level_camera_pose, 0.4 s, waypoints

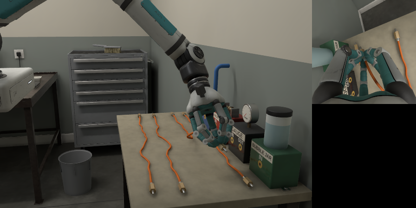R 161 286 695, 26 79 -56, -35 62 70, 9, tips 0 -13 141, 11 -5 143, 8 9 143, -8 9 143, -11 -5 144. Base. Camera 384, 0 26 97, 100 0 0
R540572424526579444465562570009t500500500i500500500m500500500r500500500l500500500 B500500500

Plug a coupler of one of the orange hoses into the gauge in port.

R537570430537585462447553566000t500510495i478509484m486483485r514483485l522509484
